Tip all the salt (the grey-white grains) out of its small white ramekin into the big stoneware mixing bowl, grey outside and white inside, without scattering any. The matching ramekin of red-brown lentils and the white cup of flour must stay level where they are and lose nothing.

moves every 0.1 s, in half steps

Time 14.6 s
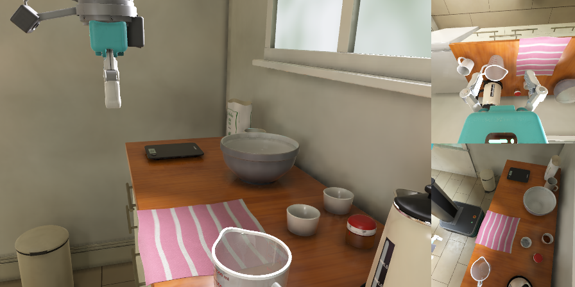C516 R469519362500600500472500596069e446470374

R500500500500500500465
R508500502499496498500
R519500505496488498500
R533500512493478497500
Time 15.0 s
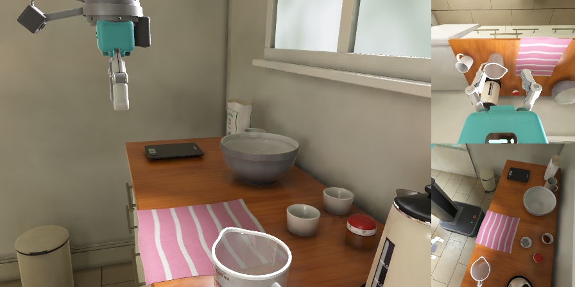C516 R472519363502600498466502594055e448470375

R546500519491470496500
R555498521489464497500
R555498521489464497500
R556498522488464496500
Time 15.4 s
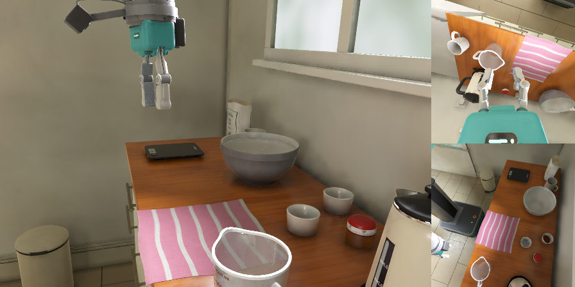C516 R484519368505599491443510581034e456470382

R555496525488464496500
R553496526488464496500
R554496528487464498500
R555496529487464498500
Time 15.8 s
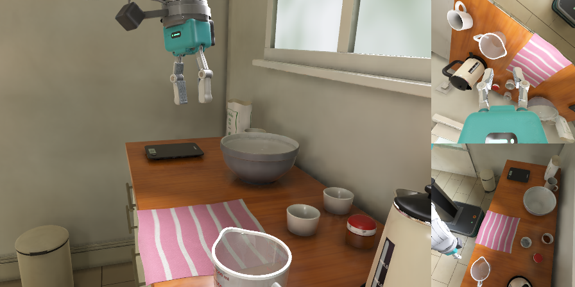C516 R496518374511598484423519561034e465470389

R555496532487464498500
R552494532487464498500
R553494533487464498500
R552494536487464498500
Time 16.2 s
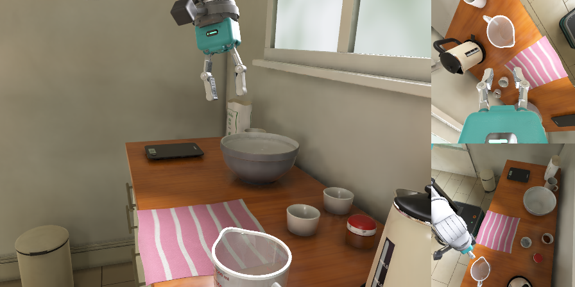C516 R508517381517596478410524535034e474470398

R553494538487466498500
R552494539487466498500
R553492540485464498500
R551492541485464498500
